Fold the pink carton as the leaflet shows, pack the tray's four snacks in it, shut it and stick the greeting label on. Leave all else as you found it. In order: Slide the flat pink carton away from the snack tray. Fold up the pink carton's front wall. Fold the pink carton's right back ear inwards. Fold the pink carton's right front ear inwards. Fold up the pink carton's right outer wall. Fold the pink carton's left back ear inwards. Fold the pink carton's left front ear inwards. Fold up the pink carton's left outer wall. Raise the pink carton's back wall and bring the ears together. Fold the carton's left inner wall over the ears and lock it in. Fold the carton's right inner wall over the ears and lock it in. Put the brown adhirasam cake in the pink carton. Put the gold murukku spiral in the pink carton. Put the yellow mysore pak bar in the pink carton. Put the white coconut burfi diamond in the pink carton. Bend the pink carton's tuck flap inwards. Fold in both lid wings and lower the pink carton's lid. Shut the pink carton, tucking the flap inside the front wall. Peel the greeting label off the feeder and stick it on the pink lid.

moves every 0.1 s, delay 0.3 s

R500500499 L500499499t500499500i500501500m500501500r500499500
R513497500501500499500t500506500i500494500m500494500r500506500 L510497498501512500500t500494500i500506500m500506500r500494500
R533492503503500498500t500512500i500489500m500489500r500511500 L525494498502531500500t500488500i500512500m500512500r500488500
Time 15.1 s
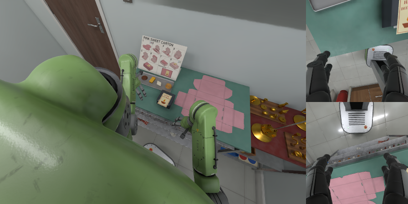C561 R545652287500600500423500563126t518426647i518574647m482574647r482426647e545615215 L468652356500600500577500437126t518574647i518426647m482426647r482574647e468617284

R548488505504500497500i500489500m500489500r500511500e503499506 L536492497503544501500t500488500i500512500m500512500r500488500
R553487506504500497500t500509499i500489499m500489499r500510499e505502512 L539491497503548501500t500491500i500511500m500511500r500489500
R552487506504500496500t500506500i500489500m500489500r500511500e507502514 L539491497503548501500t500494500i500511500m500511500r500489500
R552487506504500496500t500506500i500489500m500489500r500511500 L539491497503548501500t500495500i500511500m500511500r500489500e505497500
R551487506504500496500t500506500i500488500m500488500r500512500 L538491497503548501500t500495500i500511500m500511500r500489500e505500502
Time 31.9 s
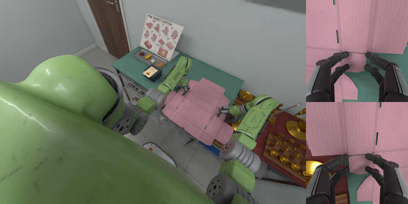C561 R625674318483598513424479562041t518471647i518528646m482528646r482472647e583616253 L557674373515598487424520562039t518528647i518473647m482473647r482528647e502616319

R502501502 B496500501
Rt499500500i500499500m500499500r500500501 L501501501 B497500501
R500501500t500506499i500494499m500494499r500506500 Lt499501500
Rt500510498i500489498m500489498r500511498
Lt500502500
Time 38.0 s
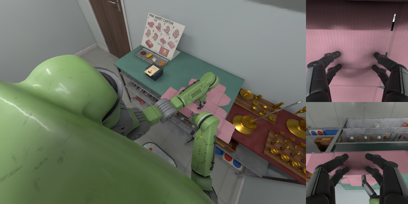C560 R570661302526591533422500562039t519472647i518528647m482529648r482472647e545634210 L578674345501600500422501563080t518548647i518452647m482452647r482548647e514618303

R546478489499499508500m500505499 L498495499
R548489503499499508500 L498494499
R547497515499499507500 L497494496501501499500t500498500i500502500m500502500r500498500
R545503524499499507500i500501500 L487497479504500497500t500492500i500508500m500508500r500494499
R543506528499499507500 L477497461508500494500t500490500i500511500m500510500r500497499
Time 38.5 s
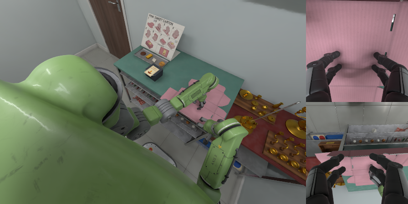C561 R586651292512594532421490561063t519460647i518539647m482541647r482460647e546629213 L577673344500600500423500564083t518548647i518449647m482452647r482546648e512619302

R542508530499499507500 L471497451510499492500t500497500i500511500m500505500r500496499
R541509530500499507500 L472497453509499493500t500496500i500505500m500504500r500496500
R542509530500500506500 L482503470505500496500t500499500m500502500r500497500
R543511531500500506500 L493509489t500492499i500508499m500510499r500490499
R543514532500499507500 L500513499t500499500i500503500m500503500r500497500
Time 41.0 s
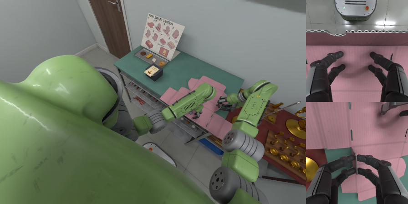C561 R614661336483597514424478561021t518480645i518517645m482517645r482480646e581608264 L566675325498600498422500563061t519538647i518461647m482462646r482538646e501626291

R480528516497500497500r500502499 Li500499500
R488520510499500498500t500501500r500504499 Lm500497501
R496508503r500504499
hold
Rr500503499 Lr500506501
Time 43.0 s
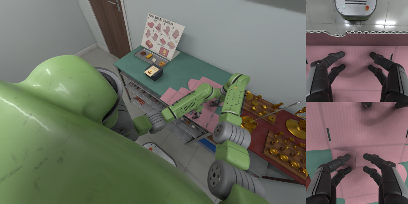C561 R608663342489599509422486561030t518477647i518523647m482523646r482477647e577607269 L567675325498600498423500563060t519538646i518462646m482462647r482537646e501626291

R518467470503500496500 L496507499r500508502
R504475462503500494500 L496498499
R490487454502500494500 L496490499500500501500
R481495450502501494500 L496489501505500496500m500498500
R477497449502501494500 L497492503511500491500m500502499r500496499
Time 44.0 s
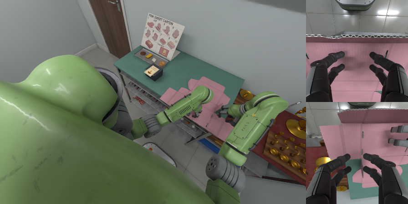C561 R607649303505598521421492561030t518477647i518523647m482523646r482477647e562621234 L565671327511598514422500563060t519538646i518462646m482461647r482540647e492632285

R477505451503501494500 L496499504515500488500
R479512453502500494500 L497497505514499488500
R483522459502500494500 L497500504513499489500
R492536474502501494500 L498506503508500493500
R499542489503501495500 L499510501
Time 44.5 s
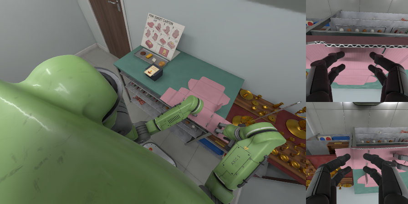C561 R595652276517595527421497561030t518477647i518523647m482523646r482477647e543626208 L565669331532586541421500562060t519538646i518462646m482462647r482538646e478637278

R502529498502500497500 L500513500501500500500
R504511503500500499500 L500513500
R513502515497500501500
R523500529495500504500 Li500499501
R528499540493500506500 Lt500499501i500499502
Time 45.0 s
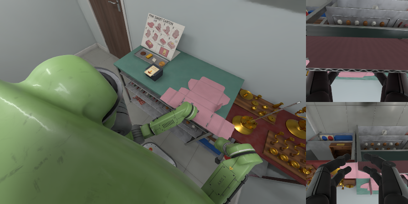C560 R595665272523593530421500561030t518477647i518523647m482523646r482477647e534632198 L565672332536582545421500562060t518539646i518463645m482462647r482538646e473640276

R525499545492500506500
R514499547493500505500 Li500498502
R502499546495500504500 L498511500
R489499540
R480499532 Li500497502
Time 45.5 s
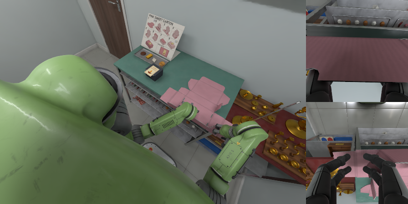C560 R606665291514597519421500561030t518477647i518523647m482523646r482477647e553630222 L565672332536582545421500561059t518539647i518463646m482462647r482538646e473639276

R474500522 Lt501498500
R475500515i500502500
R484500508 Li500496502
hold
hold
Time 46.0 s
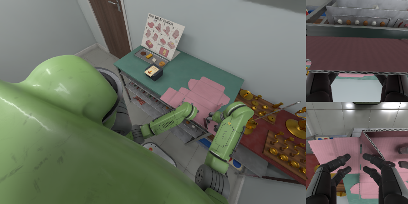C560 R596665306513598516421500561029t518477647i518522647m482523646r482477647e555628231 L565672332536582545421501562059t518539647i518463646m482462647r482538646e474640276

Li500496502
hold
hold
Lt501498501i500495502
hold
hold
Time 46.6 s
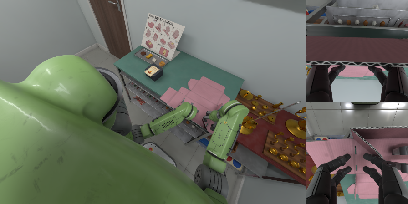C560 R595665306513598517421500561030t518477647i518523647m482523646r482477647e555629231 L565672332536582545421501562059t518538647i518463647m482462647r482538646e474640276

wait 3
Li500495501
hold
Lt500499499i500494501
hold
hold
Ri500499500
hold
hold
Li500494502
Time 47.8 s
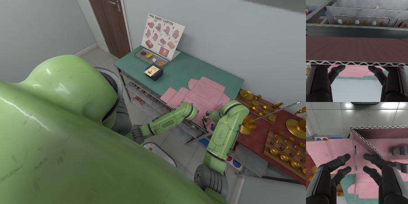C561 R595665306513598517421500561030t518477647i518523647m482523646r482477647e555628231 L565672332536582545421501562059t518538646i518462646m482462647r482538646e474640275

Lt501499501
Ri500501501
hold
R504501498
R519501489
R532500480500501498500 L499509500i500493502
R531498475500506493500i500500499 L499500500
R524497474501511488500e490503480 L501493500499500502500t501503500i500490501m500497500r500503500e501501500
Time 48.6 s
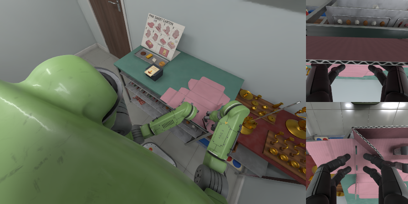C561 R598665304513598517421500561030t518477647i518523647m482523646r482477647e556629230 L565672332536582545421501562059t518538647i518462647m482462647r482538646e474640275

R517496472502513485500 L509493500495500505500t500509500i500484500m500492500r500509500e522495509
R511497468504513484500 L515496500490499508500t499515499i500487498m500486500r500514500e537490516
R503502464505512483500 L518499500487499510500t499513500i500493499r500513500e543486519
R495508462507510484500 L519501501487500511500i500498499m500492500r500508500e542484520
R488511462510508484500 L519502502487501511500t500503500
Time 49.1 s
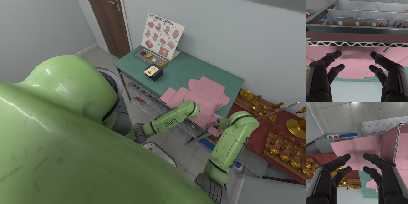C561 R610664290534593516434511574030t518477647i518523646m482523646r482477647e550631218 L568671331530587539421500561080t519545647i518449648m482455647r482545647e481638278

R483515463512507485500 L519502501486500510500
R483523468514505486500 L519501501486500510500
R486532474515503487500 L519502501487500510500
R492540486517500489500 L519503501487500510500
R496541496517498491500 L517503501488500509500
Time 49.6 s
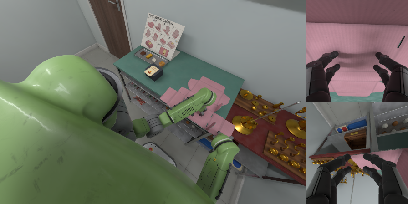C561 R606669272560576525449512585030t518477647i518523646m482523646r482477647e533634189 L577672332512598516421500561090t518553647i518447647m482448647r482553647e502628289

R498527500511498495500 L510506501492500505500
R498511500505498499500 L502510500
L498513499
R500504502 L497514499m500499500
R510517513 L497515500
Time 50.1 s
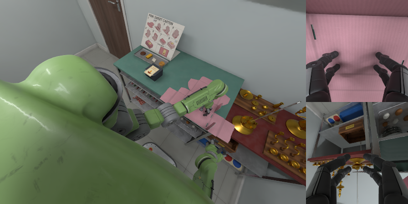C561 R604684269568562540449500586030t518477647i518523646m482523646r482477647e526633176 L584675332500600500421500561090t518553647i518447647m482448647r482553646e515620297

R520528522
R519522520 Li500500501
R512506511499500500500 Lm500498500r500499501
R506483504497497498500
R504467500494495497500
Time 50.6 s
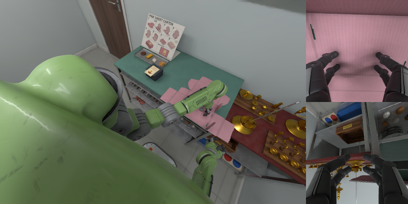C560 R610692275568561541448500586030t518477647i518523646m482523646r482477647e530638185 L585675333501600500421501561090t518554646i518447646m482448646r482554646e516620298

R504459499491492496500 Lm500497500r500498502
R505457501491490494500
R502456505491489494500
R497457508490489494500 Lt500499501m500497501
R492458513490488494500
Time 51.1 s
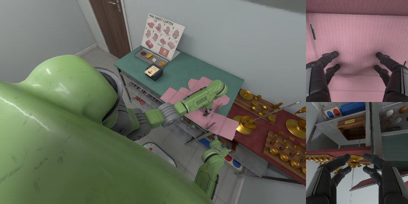C560 R612676275567561542440512579030t518477647i518523646m482522646r482477647e528636186 L585675333501600501421500561090t518553646i518447646m482447646r482554646e516620298

R488460516490487494500m500501501 Lm500500501
R484465520491486494500 Lt500499500i500499502r500498502
R481470522491486493500
R478477524491486493500 Lm500501500
R477482525491487493500 Li500499501r500497501
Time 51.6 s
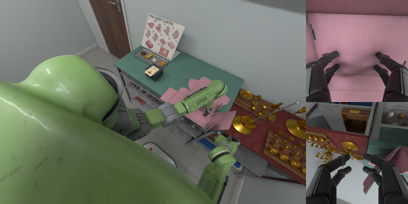C560 R607656281564561546426532560030t518477647i518523646m482523647r482477647e532633187 L585675333501600501421500561090t518553647i518447646m482446647r482554647e517620298

R477488525491487494500 Lt500497500i500504501m500503500r500495501
R479493523493488495500 Lt500493500i500510500m500509500r500489500
R487497515496493497500 Lm500508500
Lt500495500i500509500m500506500r500491501
Rm500502500 Lt500497500i500506500m500504500r500493501
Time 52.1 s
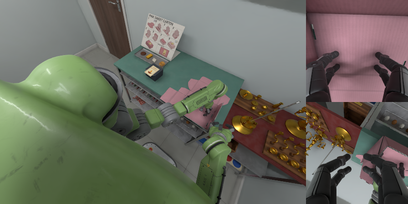C560 R595647292560561551420548536030t518477647i518523646m482522647r482477647e540633190 L585675333501600500421501561088t518551647i518447647m482448647r482554646e516620298

Lt500498500i500504501m500502500r500495501
R504502499501501501500 Lt500499500i500503501m500501500r500496501
R517505487504505504500 Lt500500501i500502501r500497501
R524507473507510507500 Li500501501m500500501
R508504462510513508500m500501500 Lr500498501
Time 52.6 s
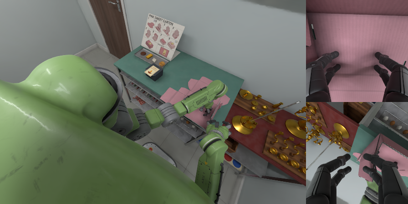C560 R594646293560561552420549534030t518477647i518523646m482523647r482477647e540633190 L585675333501600501421500561087t519551646i518448646m482449646r482553646e516620298

R484498464509512509500t500497500i500503501m500504500r500497500e492496464 L496512500t500501500e496505499
R467493490502509512500t500491499i500508500m500510499r500491499 L496503500m500499501e498502499
R461490520496506515500t500486500i500514500m500513500r500486500e532508530 L493493502t500496500i500507501m500503501r500493501e495500500
R459489538494504516500t500488500m500511500r500487500 L481483513499500497500t500487500i500519500m500516500r500482500
R460492544493504516500m500507500r500492500 L468478524498500494500t500478498i500532496m500530497r500469497
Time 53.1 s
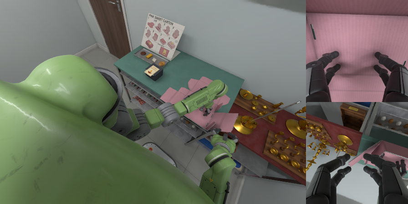C560 R591646280558566548421530554039t518472647i518527647m482529646r482473647e536632179 L584674332500600500421500561087t519551647i518448647m482448647r482552647e516620298

R464495548492504516500i500504500 L461477531497500493500t500474496i500537492m500537493r500463493
R471500550492503517500 L463479536497500493500t500506500i500495500m500495500r500504500
R484509551492503517500 L471484542497500493500t500510501i500484502m500486501r500515501
R497520549492504516500 L478489546497500493500t500508502i500483504m500485503r500517503
R505533539492504516500 L483493550497500493500t500502500i500490501m500493500r500509501
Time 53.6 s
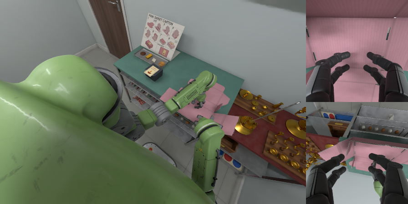C561 R574645300541584536419516557059t518462647i518537647m482538646r482462647e545632212 L570665344510599496422510561031t518528645i518481643m482479644r482520643e505622301

R507545526492504515500 L485495550497500493500i500496500m500497500
R506552511492504515500 L485497550498500493500r500503500
R504551502492504513500 L486503546498500492500
R502537498496502508500 L490520533498500492500
R500521498499501503500 L495532519499499493500
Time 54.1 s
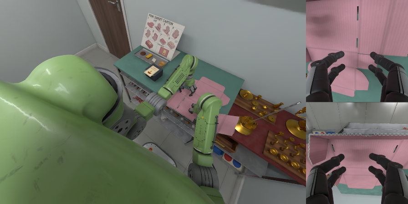C561 R574664317518597518421503562060t518462647i518538647m482538646r482462647e549631234 L561662369522597490424524561064t519540647i518460647m482460647r482540647e501617314

R500513498 L498525506500499496500
R500511498 L501509499
R501511497 L507501493
L513500490
Ri500502501 L516500489500500500500
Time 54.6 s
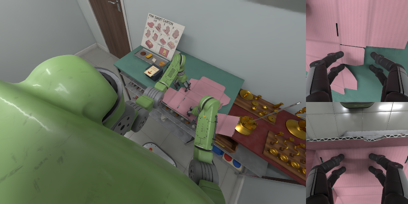C561 R575675317511598514423500563059t518462647i518537646m482538646r482462646e551633235 L559672379531594488426532559065t519540647i518460646m482460646r482540646e499618321

R501509498498500501500 L515500489t500497500i500503500m500503500r500497500
R501509499494500504500 L509500493498501502500i500505500m500505500r500495500
R502509500490499508500 L504500498496501504500t500487499i500517498m500517498r500483498
R502509500487499510500 L502499500495501505500t500478495i500528493m500528493r500472493
R502509499488500510500i500503502r500500501 L502496499495501505500t500479495i500525493m500525493r500475493
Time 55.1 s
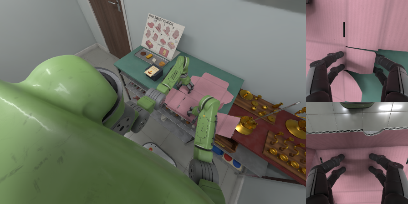C561 R575675318509599512423500563059t518462647i518537646m482538646r482462646e552632238 L565672375530594487426532560064t518541647i518462646m482462647r482538647e502618320

R501509498492500506500 L504487496498500504500t500487497i500515496m500515496r500485496
Ri500503501 L508477493501500503500t500490499i500509499m500509499r500489498
Rm500500502 L514474488502500503500t500508504i500484506m500484506r500516506
L520479484503500504500t500507504i500486506m500486506r500518507
R500509496 L525487481503500505500m500486505r500520506
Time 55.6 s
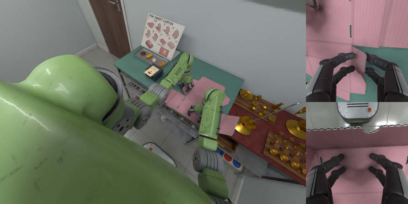C561 R575675318498600497423500563060t518462647i518538647m482538646r482462646e556627247 L567667373523596482425529559013t518518642i518489641m482489641r482513642e506612323

Rr500500502 L527495479504500505500i500498501m500498501r500503501
Ri500499500 L527504479504500506500t500495499i500507498m500508498r500488497
Ri500498499m500501501 L526513479504500506500t500489497i500516495m500516495r500477493
L524523481504500505500t500486496i500519494m500520494r500476492
L520527484503500503500t500495499i500508498m500508498r500489497
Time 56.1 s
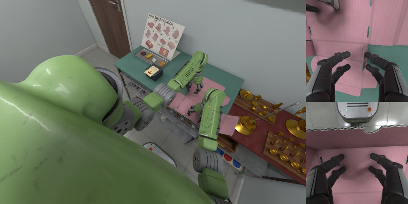C561 R576675318498600498423500563062t518462647i518540647m482538647r482462647e556627247 L580663363514598489422518560029t518524646i518479645m482479646r482525647e515609318

Rm500500501 L511519491502500501500t500506503i500489504m500488504r500511504
L504507497501500500500m500484505r500519506
Rr500498501 Lt500506502r500518505
Lr500512502
Lr500507501
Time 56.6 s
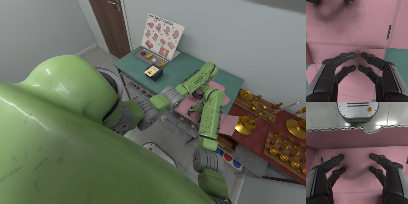C561 R575675318498600498423500563060t518462647i518538646m482539647r482463647e555627247 L586671358510599493422512561022t518521646i518483645m482482645r482518646e520610315

Rr500498501
L499500501r500501500
Lr500499500
Lr500498500
Lr500497500
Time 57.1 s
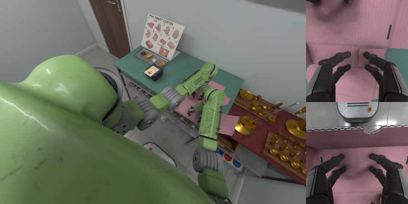C561 R575675318498600498423500563060t518462647i518538646m482538647r482463647e556627247 L586671359510599493422512561029t518523647i518478646m482477646r482529648e520610315

Lr500496499
Rr500497501 Lr500495499
L495491504r500495499
L485476511499500499500
L477469518498500498500r500497500
L472473521498500498500r500499500
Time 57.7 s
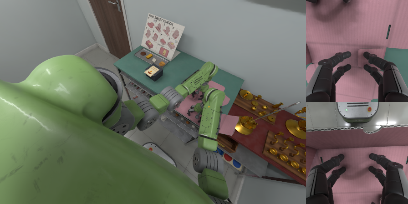C561 R575675318498600498423500563060t518462647i518538646m482538647r482462647e556627247 L585668360510599493422512561029t518523647i518478646m482477646r482524647e520610315

Rm500499500 L470473520500500499500
Rm500500501 L469468516504500499500r500501500
R500503496m500501500 L465471503506500499500
R500493496 L460481486506500499500
R501489496502500498500 L456492474506500499500
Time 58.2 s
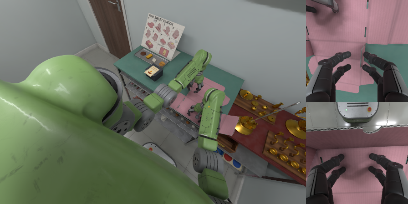C561 R575675318498600497423500563060t518462647i518538646m482538647r482462647e556627247 L570653369514599495422514561029t518523647i518478646m482477646r482523647e511609318

R503490498509500493500r500499500 L456496467507499499500
R503496497513499490500r500502499 L456499465507499499500
R504497497514499489500m500499500 L457500465506500499500
R505498498514499488500 L457502466506500499500
R506499499514500488500 L457502466506499499500
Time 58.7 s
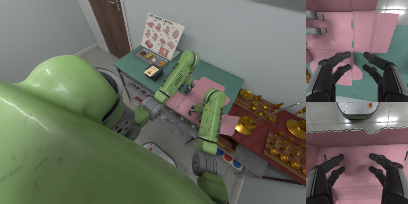C561 R577672317507599509422500563060t518462647i518538646m482539647r482461647e553630241 L548649355518598508422509562029t518523647i518478646m482477646r482523647e493620300

R506499499515500489500 L458502466506499499500
R506498498515499489500e495510481 L458503466506500499500e459502452
R505498498515499488500e491510469 L458508467506500499500
R505499498515500488500e491507466 L460516470506500499500
R503503498511500491500 L470529479506499499500
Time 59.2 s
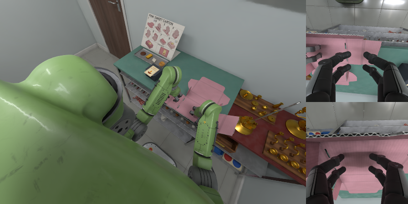C561 R580671318524592531422500562060t518462647i518538646m482538647r482462647e549637227 L528650340521596519422505562029t518523647i518478646m482477646r482523647e472627277

R502507499506500495500 L484542492506499499500
R501512500 L495537501505499499500
R500515500 L500520502
R500511500 L507505510499500501500
L517501523496500503500
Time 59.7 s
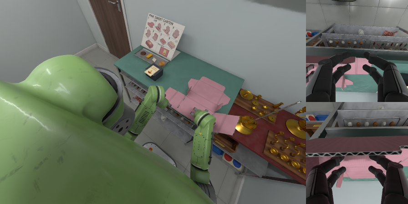C561 R582672318535582545421500562059t518462647i518537646m482538647r482462647e546639217 L516664333523593530421500561029t518523647i518478646m482477646r482523647e457633259

Ri500502501 L528499534494500505500
L535499537492500507500
Rt501501500 L540499530492500507500
Rt501502500i500503502 L544499519494500505500
L543499505e528491525
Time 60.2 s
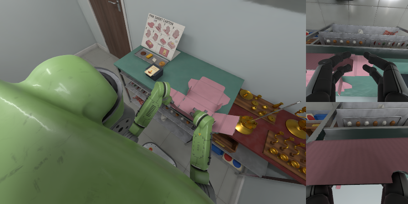C561 R582672319536581546422500562059t518461646i518537646m482538647r482462647e547639217 L528665346516597521421500561029t518523647i518478646m482477646r482523647e471633276

L539499493e520494511
Ri500504502 L531500483500500500500e513498502
R500511498 L524501478i500498500e507501497
Rt501503500i500504502 L516500482e503501495
Ri500505502 Le500500497
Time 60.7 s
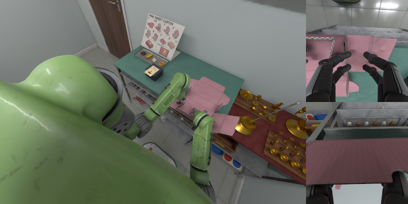C561 R582672319535581546421499562059t518461646i518537646m482538647r482462647e546639217 L546665346512598517421499561028t518523647i518478646m482477646r482523647e484630288

hold
Rt501503501
Ri500505502 Li500499501
hold
Ri500505502
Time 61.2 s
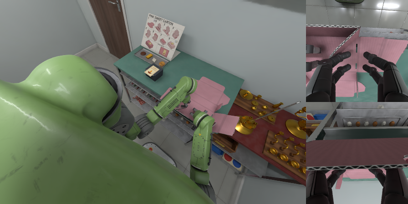C560 R582672319535581546421499561059t518462646i518537646m482538647r482462647e546639217 L550665342512598517421500561030t518523647i518477646m482477646r482523647e485630287

hold
Ri500506502
Rt501502500
Ri500506501 Li500500499
Rt501502499 L492501509
L479501523i500501499
R500505499i500506501 L471499526503497500500
R499495499i500507502m500501500 L471498520508493502500
R499492504495500503500t500495500i500513501m500506500r500494500 L473497512512489502500
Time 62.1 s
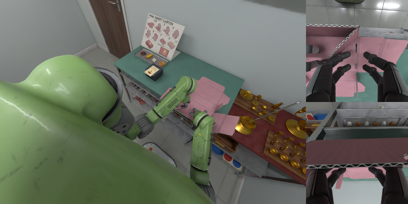C560 R582672319535581546421499561059t518462647i518537647m482538647r482462647e546639217 L547665344513598517421500562030t518523647i518477646m482477646r482523647e484630288

R498494512491500506500t499488500i500515499m500512500r500488500 L473496508514488502500
R497499517488500509500t499484500i500511498m500514500r500486500 L471498503515489501500
R496501519487500510500i500505499r500489500 L469501497515490499500
R496501519487500510500 L469505490515491497500
R496501518487500511500i500499500 L470508484515492496500
